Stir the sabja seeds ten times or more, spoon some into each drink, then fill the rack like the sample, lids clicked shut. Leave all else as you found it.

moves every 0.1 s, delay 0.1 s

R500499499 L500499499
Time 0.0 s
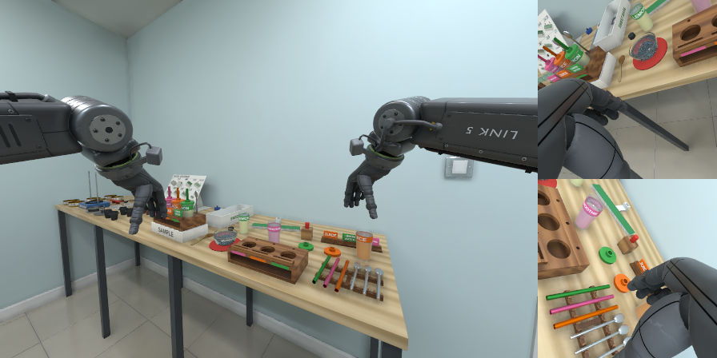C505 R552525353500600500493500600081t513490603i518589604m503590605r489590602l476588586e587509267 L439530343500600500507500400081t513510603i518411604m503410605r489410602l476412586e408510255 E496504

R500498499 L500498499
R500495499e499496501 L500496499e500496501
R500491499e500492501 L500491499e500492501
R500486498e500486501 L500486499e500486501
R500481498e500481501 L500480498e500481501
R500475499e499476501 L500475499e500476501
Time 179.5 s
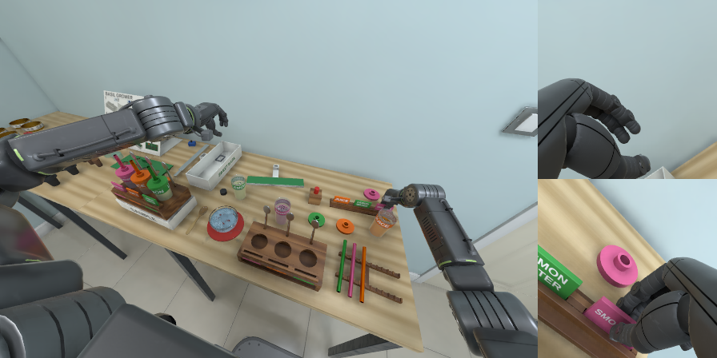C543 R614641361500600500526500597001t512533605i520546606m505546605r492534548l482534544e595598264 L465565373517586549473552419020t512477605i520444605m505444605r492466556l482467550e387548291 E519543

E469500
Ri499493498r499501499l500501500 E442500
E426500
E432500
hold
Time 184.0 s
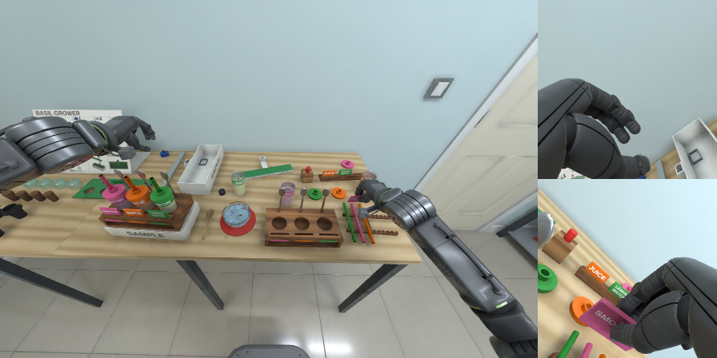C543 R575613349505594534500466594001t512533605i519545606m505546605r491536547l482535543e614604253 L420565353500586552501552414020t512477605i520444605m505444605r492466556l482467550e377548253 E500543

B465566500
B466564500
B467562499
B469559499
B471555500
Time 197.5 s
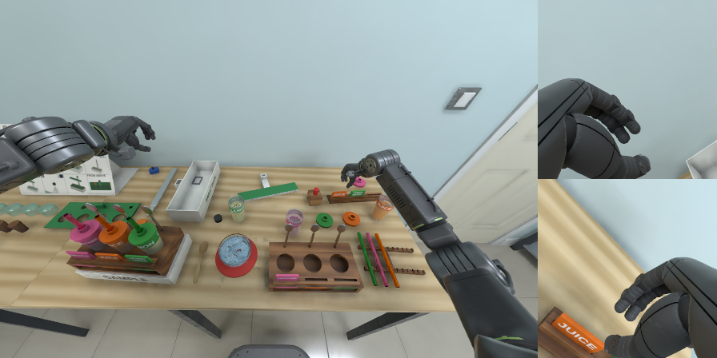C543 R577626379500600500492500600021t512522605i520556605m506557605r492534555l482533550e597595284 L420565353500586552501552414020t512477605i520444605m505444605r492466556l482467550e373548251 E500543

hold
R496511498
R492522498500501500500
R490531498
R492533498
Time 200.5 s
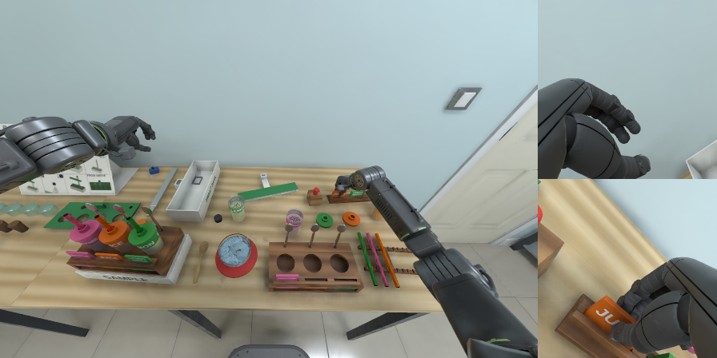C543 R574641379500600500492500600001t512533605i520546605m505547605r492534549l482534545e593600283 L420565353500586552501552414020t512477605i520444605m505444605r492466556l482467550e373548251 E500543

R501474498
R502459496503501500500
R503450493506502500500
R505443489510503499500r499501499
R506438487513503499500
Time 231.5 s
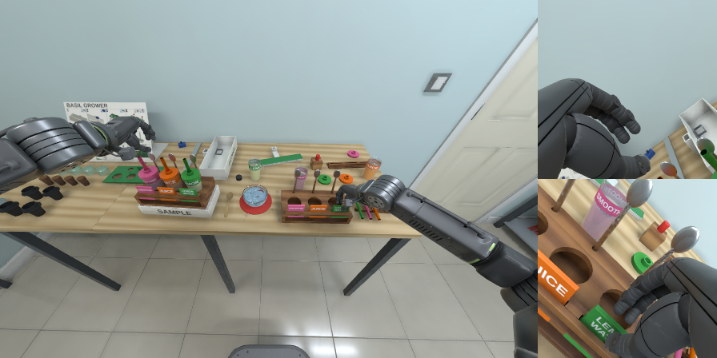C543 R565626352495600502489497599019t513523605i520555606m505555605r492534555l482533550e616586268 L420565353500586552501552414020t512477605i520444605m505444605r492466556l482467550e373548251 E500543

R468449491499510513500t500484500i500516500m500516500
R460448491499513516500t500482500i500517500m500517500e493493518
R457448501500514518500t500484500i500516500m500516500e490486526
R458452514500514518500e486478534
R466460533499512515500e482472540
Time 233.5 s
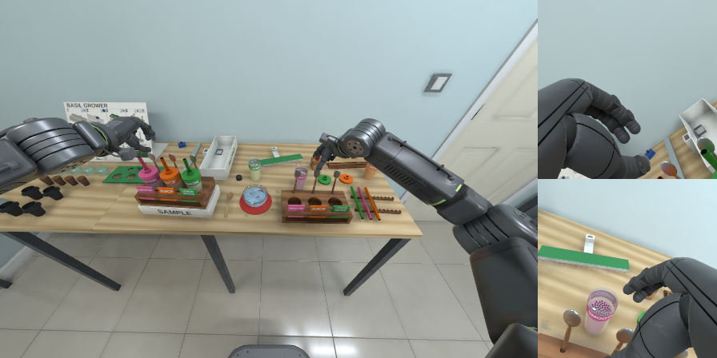C543 R541595371463593507517500598073t513497605i520582606m505582605r492534555l482533550e603574290 L420565353500586552501552414020t512477605i520444605m505444605r492466556l482467550e373548251 E500543

hold
B502503500
B509513500
B519526500
B527537500
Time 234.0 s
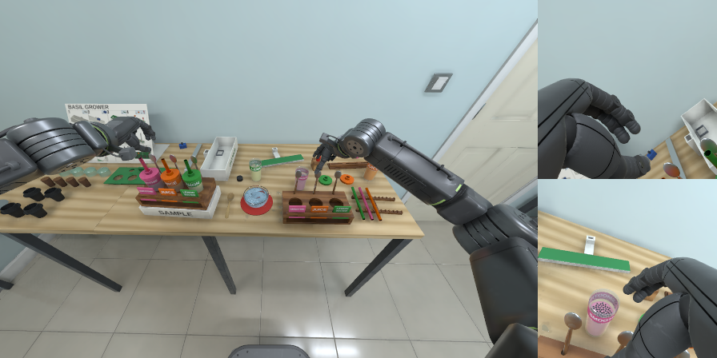C543 R540595372462592507517499598073t513497605i520582606m505582605r492534555l482533550e602574291 L420564354500585552501552415020t512477605i520444605m505444605r492466556l482467550e373548252 E500543

B532543500
B532544500
B528539500
B520529500
B511515500
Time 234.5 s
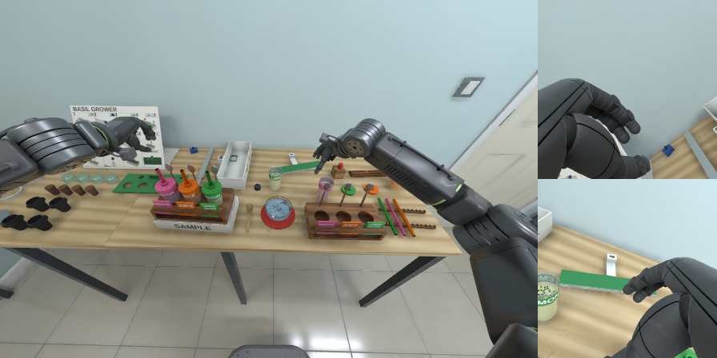C544 R541595371464593506517500598073t513497605i520582606m505582605r492534555l482533550e606574288 L421566353501586551502551414020t512477605i520444605m505444605r492466556l482467550e377548248 E500543

hold
hold
hold
hold
hold
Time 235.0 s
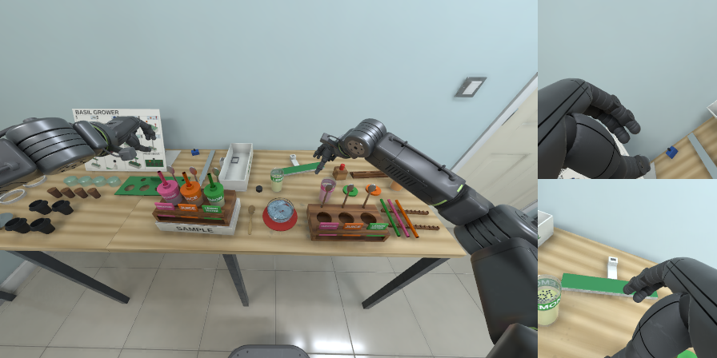C543 R540595371463593507517500598073t513497605i520582606m505582605r492534555l482533550e602574291 L420565353500586552501552414020t512477605i520444605m505444605r492466556l482467550e372548252 E500543

hold
hold
hold
hold
hold
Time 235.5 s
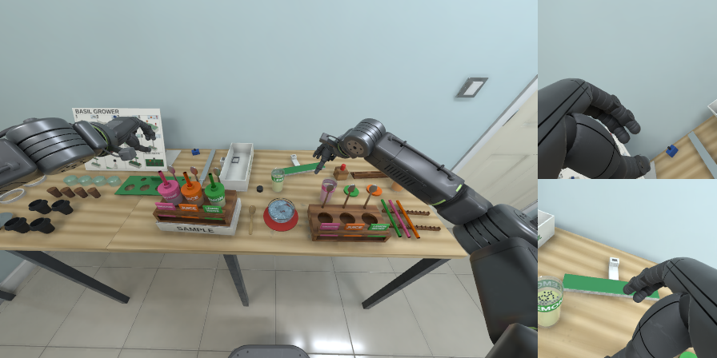C543 R541595371463593507517500598073t513497605i520582606m505582605r492534555l482533550e603574290 L420565353500586552501552414020t512477605i520444605m505444605r492466556l482467550e373548251 E500543

hold
hold
hold
R490507506500504500500
R479515515500509500500
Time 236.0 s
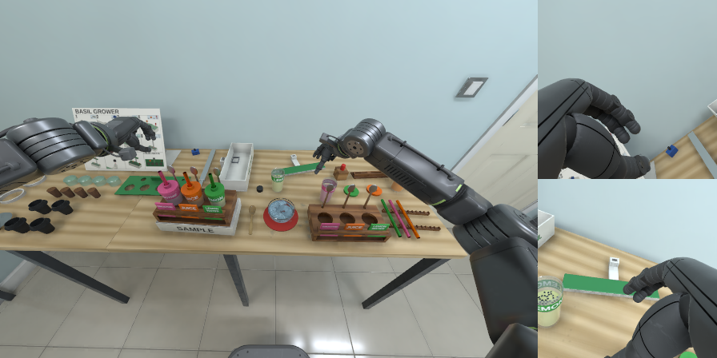C543 R541595371463593507517500598073t513497605i520582606m505582605r492534555l482533550e603574290 L420565353500586552501552414020t512477605i520444605m505444605r492466556l482467550e374548251 E500543

R466525524500514500500
R459530530500517500500
R455532533501518500500
R455532532501518500500
R459528529501517500500
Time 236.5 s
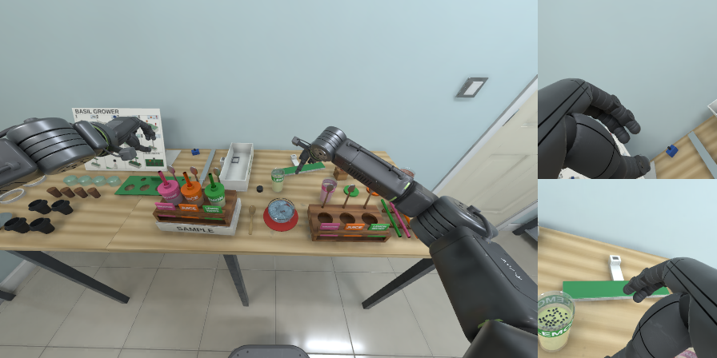C543 R525607383465593514538501592073t513497605i520582606m505582605r492534555l482533550e584579301 L420565353500586552501552414020t512477605i520444605m505444605r492466556l482467550e374548251 E500543

R466524523501514500500
R478515515501509500500
R489508507501505500500
hold
hold
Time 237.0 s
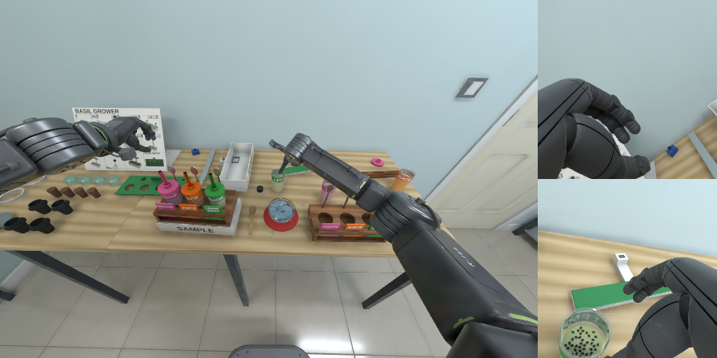C543 R516613390467593519550500587073t513497605i520582606m505582605r492534555l482533550e571581305 L420565353500586552501552414020t512477605i520444605m505444605r492466556l482467550e374548251 E500543

hold
hold
R492509504
R485519509
R482528511
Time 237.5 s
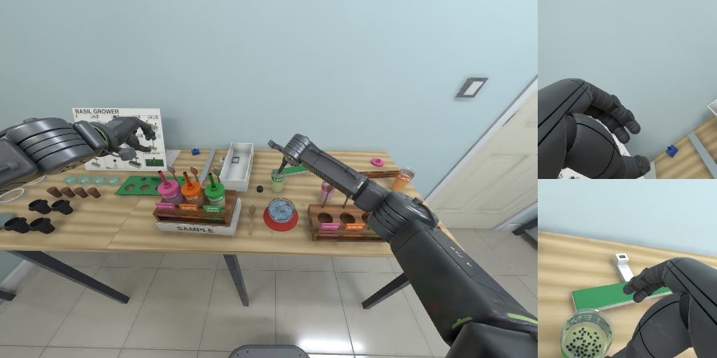C543 R515615391467593519550500587073t513497605i520582606m505582605r492534555l482533550e570581305 L420565353500586552501552414020t512477605i520444605m505444605r492466556l482467550e374548251 E500543

R484531509500500499500e472504503
R491531505
R496528501
R500520500
hold
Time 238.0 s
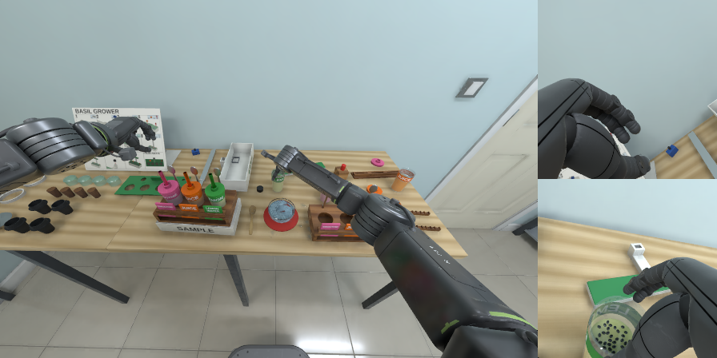C543 R510627394468593518550500587073t513497605i520582606m505582605r492534555l482533550e561584305 L420565353500586552501552414020t512477605i520444605m505444605r492466556l482467550e374548251 E500543

R501503499
Rt500501500i500499500m500497500
Rt500503500i500497500m500495500
Rm500495500
Rt500503500i500497500m500495500
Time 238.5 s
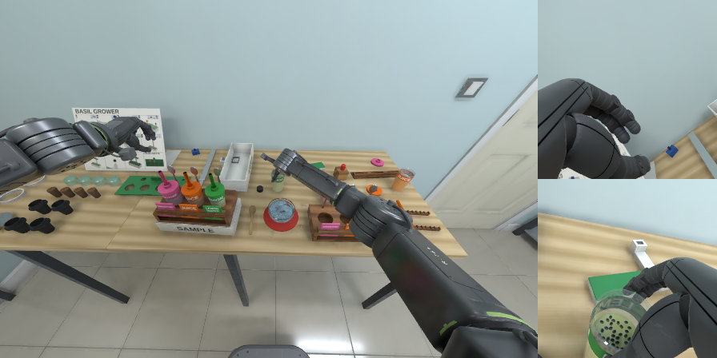C543 R510629394468593519550500587068t513499605i520580606m505579605r492534555l482533550e560585305 L420565353500586552501552414020t512477605i520444605m505444605r492466556l482467550e374548251 E500543

Rt500503500i500497500m500495500
Rm500495500
Rt500502500i500497500m500495500
Rt500502500m500495500
Rt500502500i500497500m501500500
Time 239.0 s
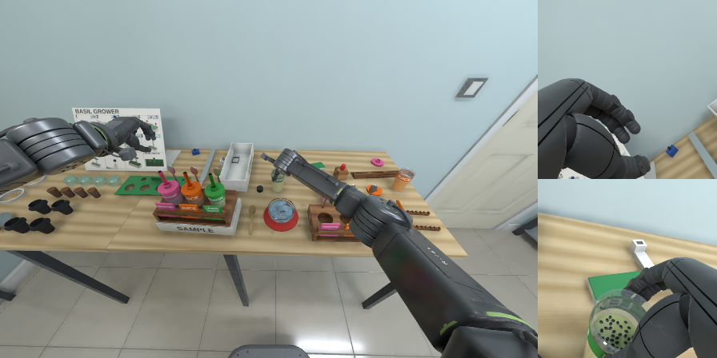C543 R510628394468593519550500587059t513502605i520576606m505572605r492534555l482533550e560585305 L420565353500586552501552414020t512477605i520444605m505444605r492466556l482467550e374548251 E500543

Rt500502500i500497500m500501500
Rt500502500
Rt500502500i500497500
Rt500502500i500497500
Rt500502500
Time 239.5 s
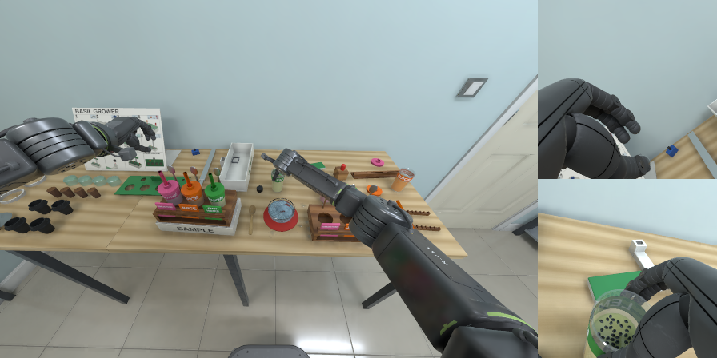C543 R510628394468593519550500587054t513505605i520572606m505572605r492534555l482533550e560585305 L420565353500586552501552414020t512477605i520444605m505444605r492466556l482467550e374548251 E500543

Ri500502500
Ri500500499m500498500
Rt500506500i500496500m500495500r500500498l500500499
Rt500512499i500493500m500493499l500500498
Rr500500497
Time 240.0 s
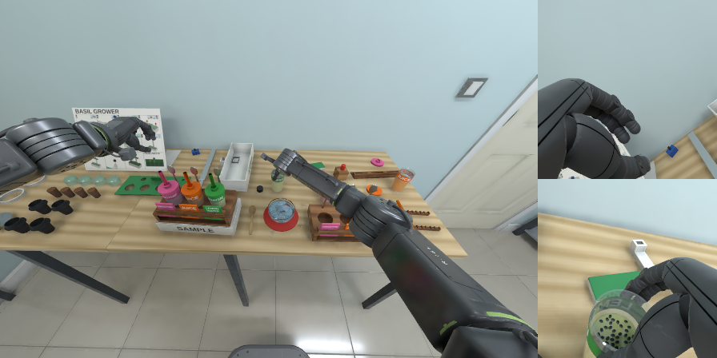C543 R510629394468593519550500587051t513507605i520571606m505570606r492534554l482533549e560585305 L420565353500586552501552414020t512477605i520444605m505444605r492466556l482467550e374548251 E500543

Rt501513499i499493500m500493499l501500498
Rt501514499m500492499r500500498l501500498
Ri499493499r500500498
Rr500500498l500500498
hold
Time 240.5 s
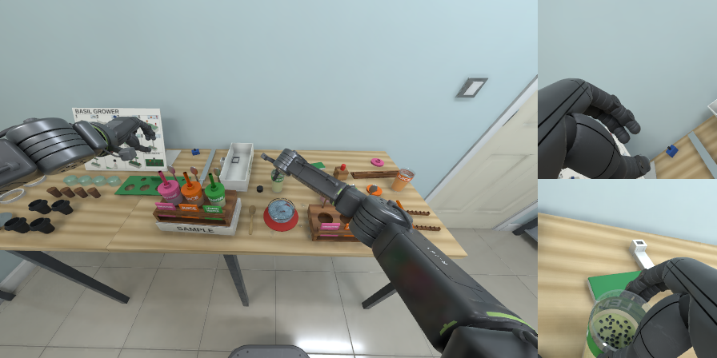C543 R510629394468593519550500587050t513507605i520570605m505570605r492534551l483533546e560585305 L420565353500586552501552414020t512477605i520444605m505444605r492466556l482467550e374548251 E500543

Rr500500498l500500498
hold
hold
Rr499501499l500501499
R501498498
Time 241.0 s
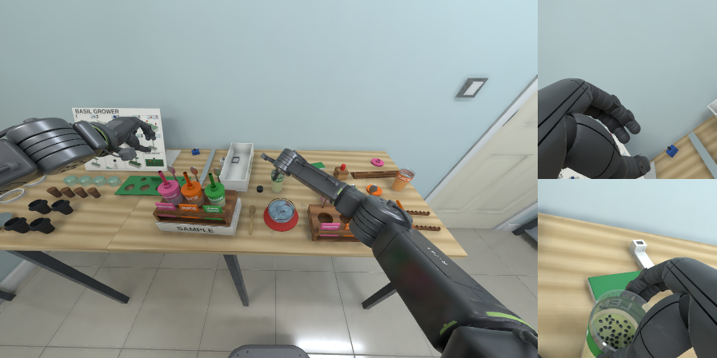C543 R510628394468593519550500587050t513507605i520570605m505570605r492534549l482533544e560585305 L420565353500586552501552414020t512477605i520444605m505444605r492466556l482467550e374548251 E500543

hold
hold
Rr500501499l500501499
hold
hold
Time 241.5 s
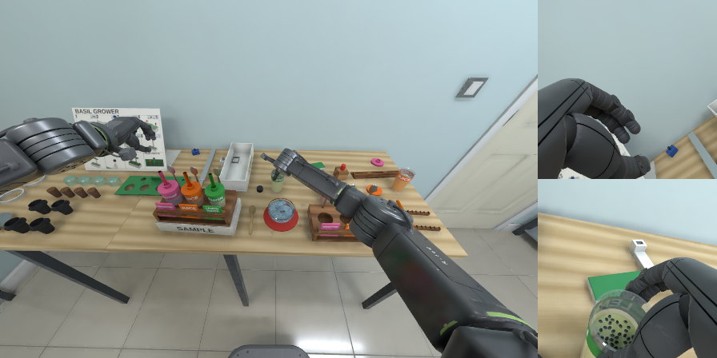C543 R510628394468593519550500587050t513507605i520570605m505570605r491535547l482535543e560585305 L420565353500586552501552414020t512477605i520444605m505444605r492466556l482467550e374548251 E500543

hold
R501488499
R502476499
R503462499500497501500
R504454498500494500500
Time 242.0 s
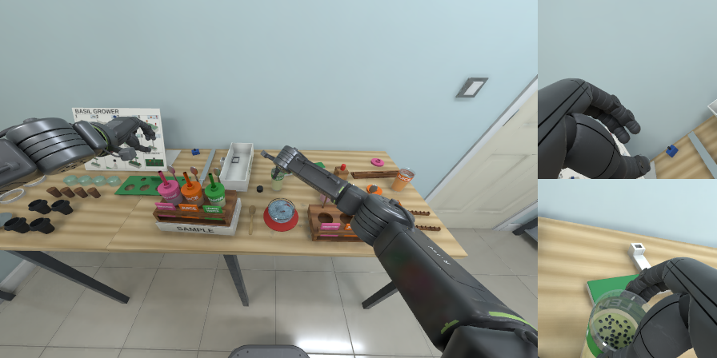C543 R510624394468593519550500587050t513507605i520570605m505570605r492535547l482535543e561584305 L420565353500586552501552414020t512477605i520444605m505444605r492466556l482467550e374548251 E500543

R504447497500491500500
R506443497500490500500e515474506
R506441497500489500500
R506440498500488501500
R505440498500488500500
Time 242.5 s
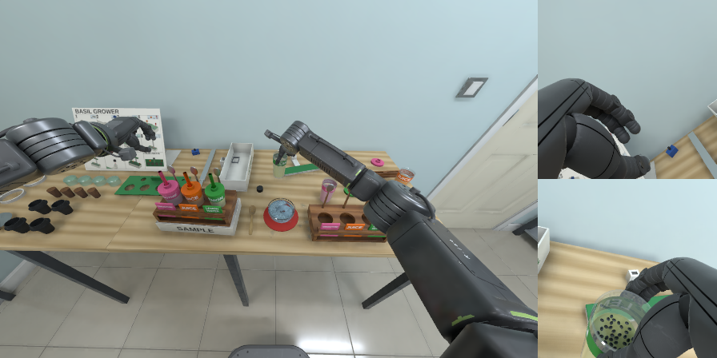C543 R511604393466593515539500592050t513507605i520570605m505570605r492535547l482535543e566576307 L420565353500586552501552414020t512477605i520444605m505444605r492466556l482467550e374548251 E500543

R506439498500488500500
R506439497500488500500e503469505
R506440497500488501500e506463503
R505445497500489501500e505462502
R505451497500491500500e504461501 Le501499502
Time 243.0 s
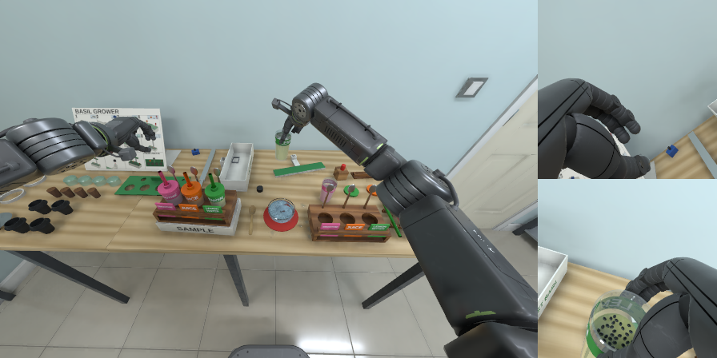C543 R513580393464593509523500597050t513507605i520570605m505570605r492535547l482535543e569564309 L420565353500586552501552414020t512477605i520444605m505444605r492466556l482467550e374548251 E500543

R504466498500494500500e501472500
hold
hold
hold
hold
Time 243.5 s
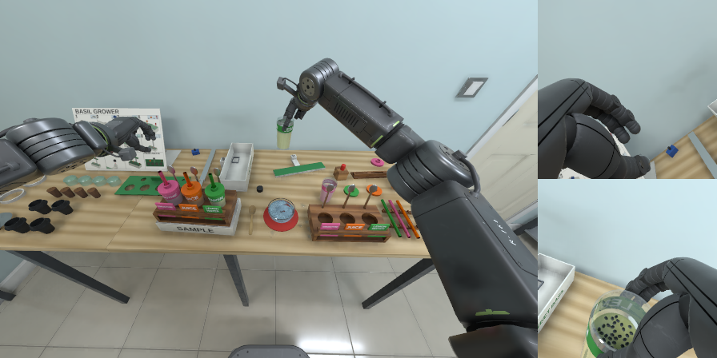C543 R514570393463593506516500599050t513507605i520570605m505570605r492535547l482535543e571554309 L420565353500586552501552414020t512477605i520444605m505444605r492466556l482467550e374548251 E500543

hold
B499499498
B494496488
B485490472
B476484454
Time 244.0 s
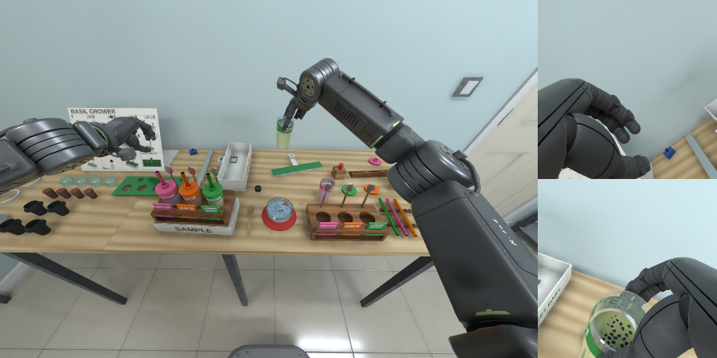C543 R514570392464593506517500599050t513507605i520570605m505570606r492535547l482535543e570554310 L421566353501586551501551414020t512477605i520444605m505444605r492466556l482467550e374548249 E500543

B468480441
B464478433
B462477430
B464478433
B469480441
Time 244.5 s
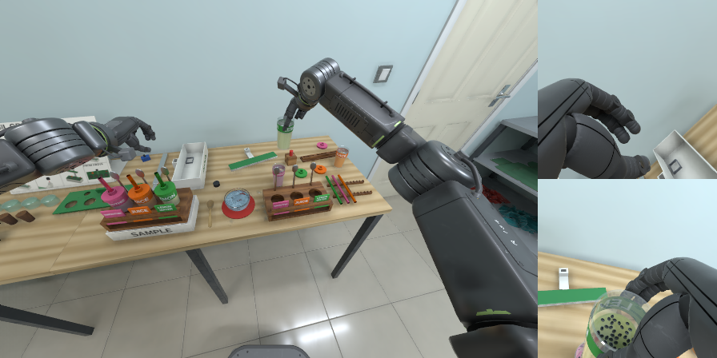C543 R514570392463593506517500599050t513507605i520570605m505570606r492535547l482535543e566554313 L420565353500586552501552414020t512477605i520444605m505444605r492466556l482467550e370548249 E500543

B477485455
R498500500 B486490472
B494496489
hold
hold
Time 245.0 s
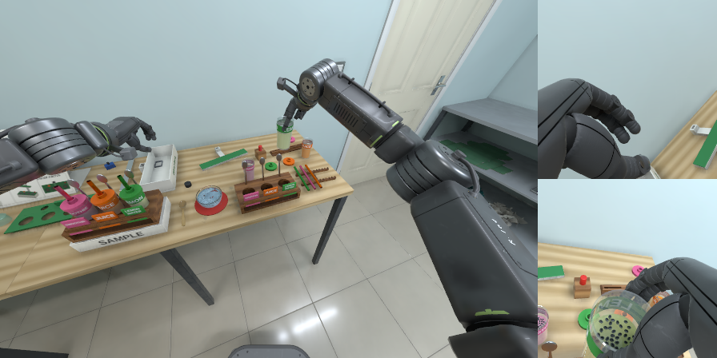C543 R514570393463593506516500599050t513507605i520570605m505570606r492535547l482535543e569554310 L420565354500586552501552414020t512477605i520444605m505444605r492466556l482467550e373548252 E500543

hold
hold
hold
hold
hold
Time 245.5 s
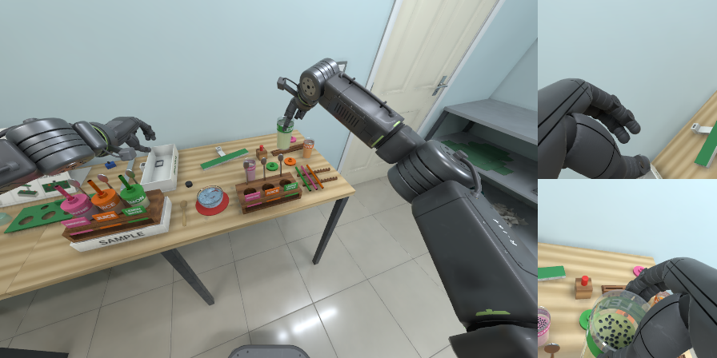C543 R514570392463593506517500599050t513507605i520570605m505570606r492535547l482535543e570554309 L420565353500586552501552414020t512477605i520444605m505444605r492466556l482467550e373548251 E500543

hold
hold
hold
hold
hold
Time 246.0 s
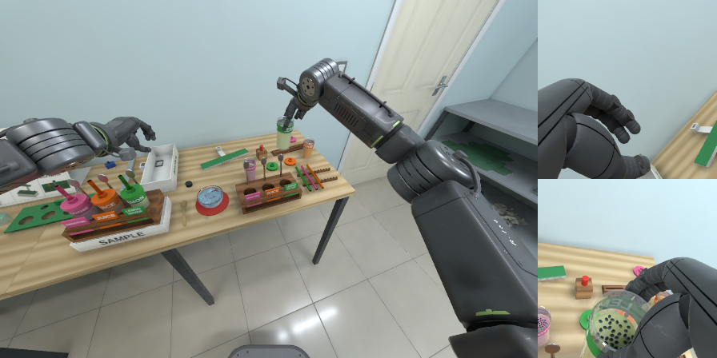C543 R514570392463593506517500599050t513507605i520570605m505570606r492535547l482535543e571554309 L420565353500586552501552414020t512477605i520444605m505444605r492466556l482467550e374548251 E500543

hold
R502508488500503500500e511502497
R503517477500505500500e524502493
R505528465500508500500e535502489
R507533460500509500500e534501489
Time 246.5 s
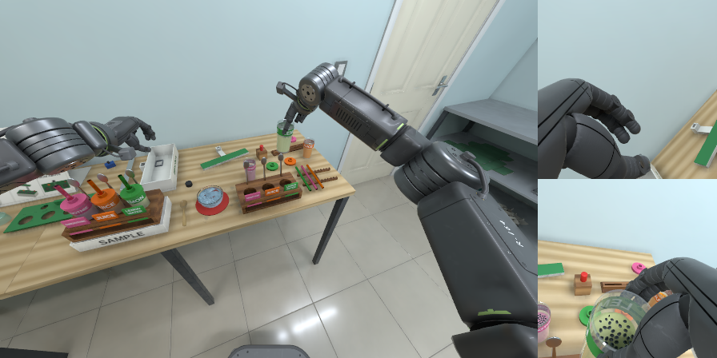C543 R514573389464593508520500598050t513507605i520570605m505570606r492535547l482535543e574554308 L420565353500586552501552414020t512477605i520444605m505444605r492466556l482467550e374548250 E500543

R507539462500511500500e529502489
R507544469499512500500e522508490
R507547485499512501500e509514496
R507548502499513501500
R507546519500512500500
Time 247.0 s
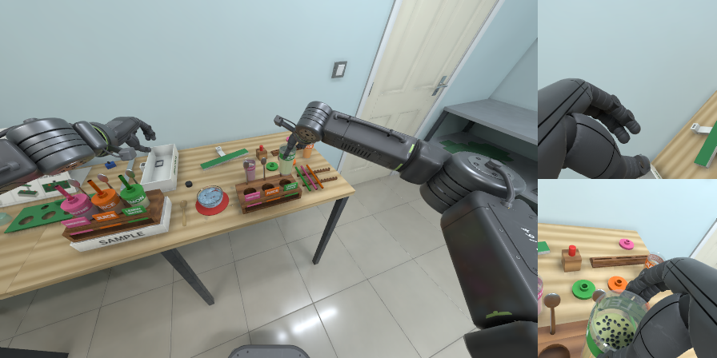C543 R517591378465593514536500593050t513507605i520570605m505570606r492535547l482535543e585558305 L420565353500586552501552414020t512477605i520444605m505444605r492466556l482467550e374548251 E500543

R506542528500511500500
R505536531500510500500
R505529528500509500500
R504518519
R503509509
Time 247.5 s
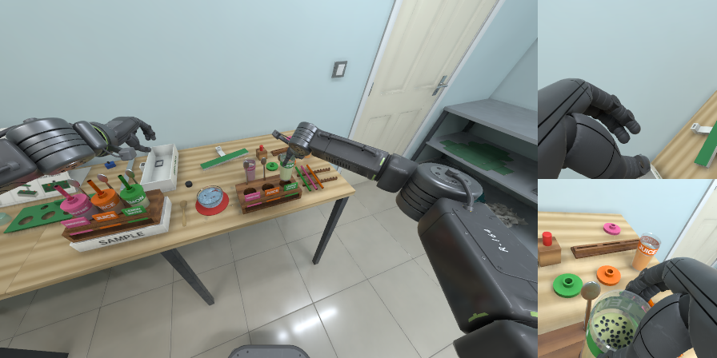C543 R518605389467593517548501588050t513507605i520570605m505570606r492535547l482535543e578564307 L420565353500586552501552414020t512477605i520444605m505444605r492466556l482467550e374548251 E500543

hold
hold
hold
hold
hold
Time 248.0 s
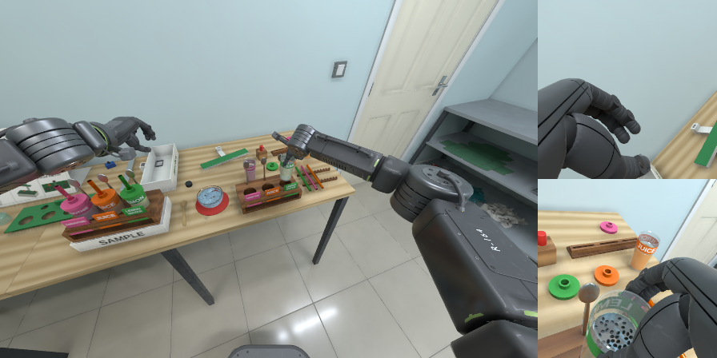C543 R519607391467593518549500587050t513507605i520570605m505570606r492535547l482535543e575565307 L420565353500586552501552414020t512477605i520444605m505444605r492466556l482467550e374548251 E500543

R501508499
R500517499501501499500
R500523500
R500522499e495507500
R500518499e496505500
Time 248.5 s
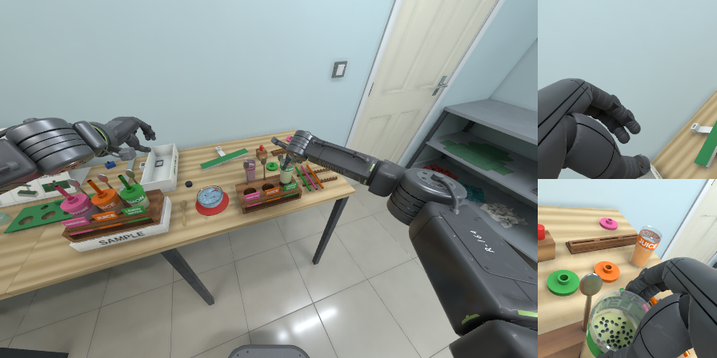C543 R518613391469593519550499587050t513507605i520570605m505570606r492535547l482535543e574568307 L420565353500586552501552414020t512477605i520444605m505444605r492466556l482467550e374548251 E500543

R501515499e496505500
R501510499
hold
hold
hold
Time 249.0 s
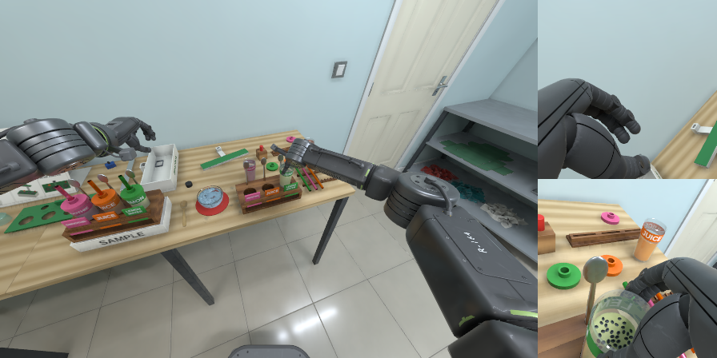C543 R518617391469593519550499587050t513507605i520570605m505570606r492535547l482535543e574570307 L420565353500586552501552414020t512477605i520444605m505444605r492466556l482467550e374548251 E500543

hold
R501506498
R501512498
R501517498
R502517499
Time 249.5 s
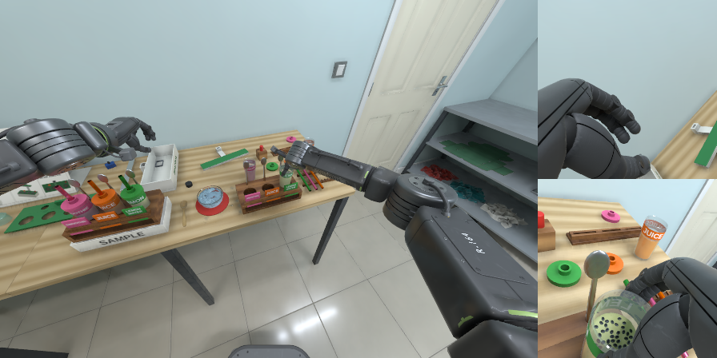C543 R518620391469593519550499587050t513507605i520570605m505570606r492535547l482535543e573571307 L420565353500586552501552414020t512477605i520444605m505444605r492466556l482467550e374548251 E500543

R501515499
R501512499
R501508498
R501504498
hold
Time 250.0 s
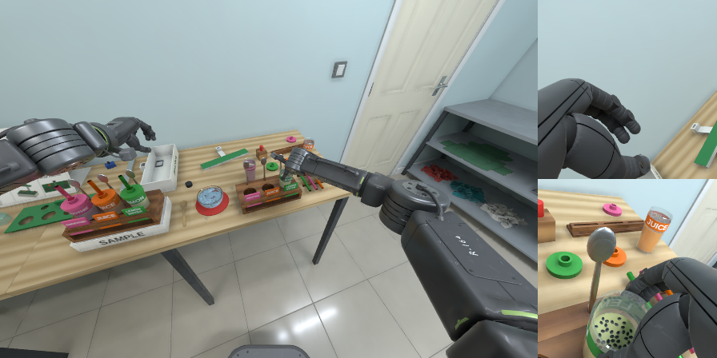C543 R518625391469593519550499587050t513507605i520570605m505570606r492535547l482535543e572574307 L420565353500586552501552414020t512477605i520444605m505444605r492466556l482467550e374548251 E500543

hold
Rt499511500i500495500m500494499r500501500
Rt500504500i500498500m500498500r500501500
Rt500499500i500501500m500501500r500499500
Rt500499500i500501500r500499500
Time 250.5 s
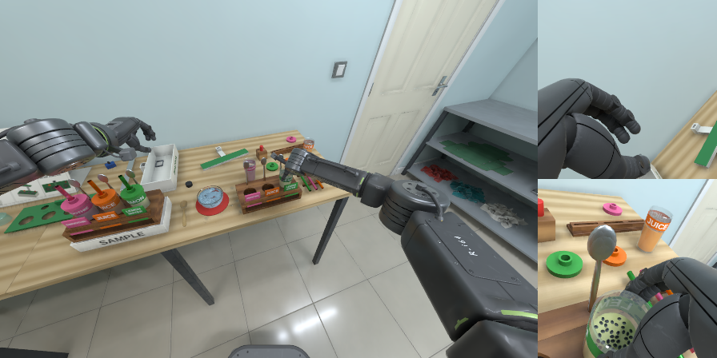C543 R518626391469593519550499587052t513506605i520570605m505570606r492536547l482535543e572574307 L420565353500586552501552414020t512477605i520444605m505444605r492466556l482467550e374548251 E500543

Rt500499500i500502500m500502500
Rt500498500i500503500m500503500
Rt500495500i500507500m500507500r500500501l500499501
Rt500492500i500509500m500510500r500498502
Rt500494500r500499505l500498504
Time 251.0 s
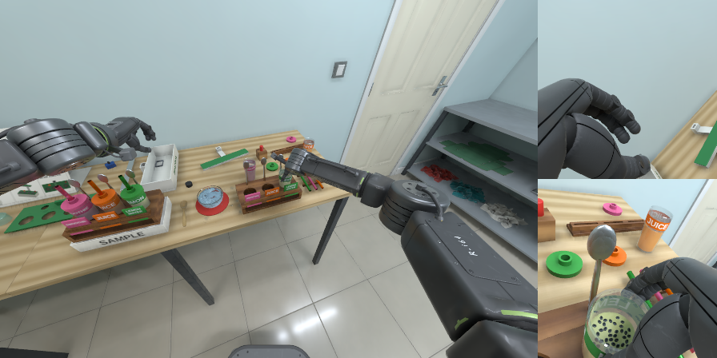C543 R518626391469593519550499587066t513500605i520578605m505578606r492534548l482534543e572574307 L420565353500586552501552414020t512477605i520444605m505444605r492466556l482467550e374548251 E500543

hold
Rr500500503l501498503
Rr500500502l501500504
Rr500500502l500501503
Rl500501502
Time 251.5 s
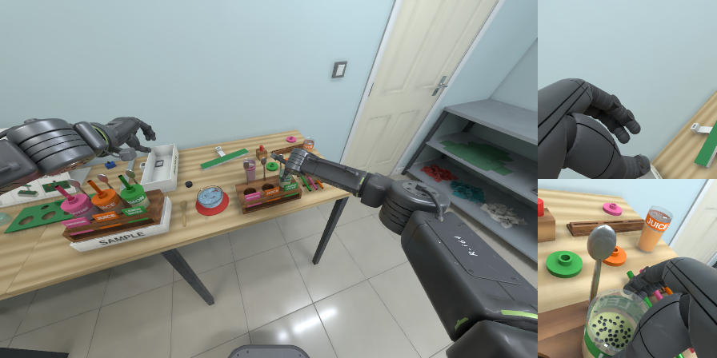C543 R518626391469593519550499587072t513497605i520581605m505582606r492534553l482532549e572574307 L420565353500586552501552414020t512477605i520444605m505444605r492466556l482467550e374548251 E500543

Rr500500502l500500501
hold
hold
R501486499
R503473499500499499500
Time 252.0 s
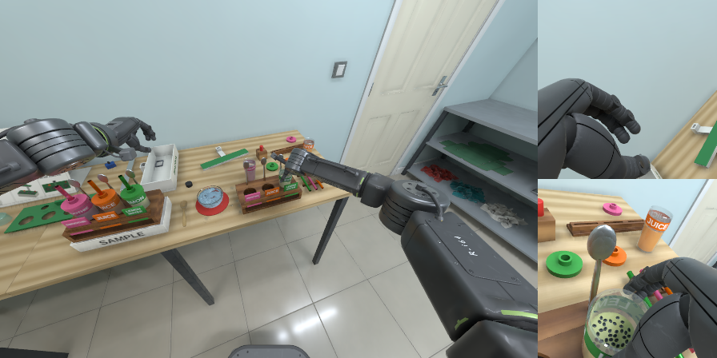C543 R518625391469593519550499587072t513497605i520581605m505582606r492534555l482533550e572574307 L420565353500586552501552414020t512477605i520444605m505444605r492466556l482467550e374548251 E500543

R514467498499497495500
R527471497498494491500e517480499
R543481496496491486500e523481496
R553489496495488483500e527482493
R560494495494487481500e528486491
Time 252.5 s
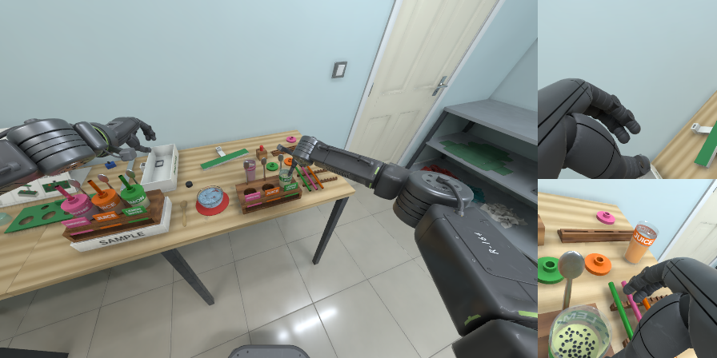C543 R527616390477596515544496590072t513497605i520582605m505582606r492534555l482533550e578568306 L420566353500586552501552414020t512477605i520444605m505444605r492466556l482467550e374548251 E500543

R562496495494486480500e527486491
R563497494494486479500
R563497494494486479500
R563497494494486479500
R562498494494486479500
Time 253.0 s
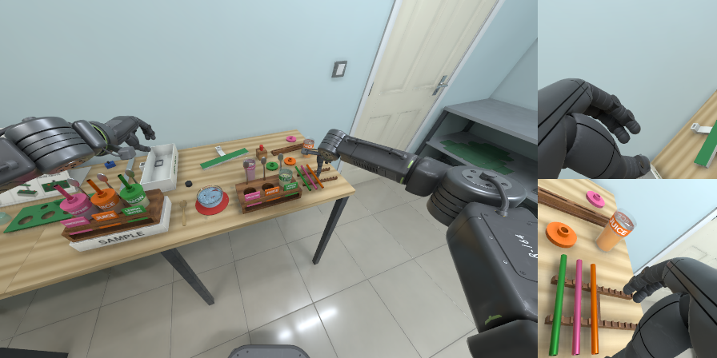C543 R552614389503600506524494597072t513497605i520582605m505582606r492534555l482533550e589562302 L420565353500586552501552414020t512477605i520444605m505444605r492466556l482467550e374548251 E500543

R562498494494486479500
R561498495494486479500e518491488
R556498495494487481500e515492490
R548498495495489484500e512493492
R532498496497493489500
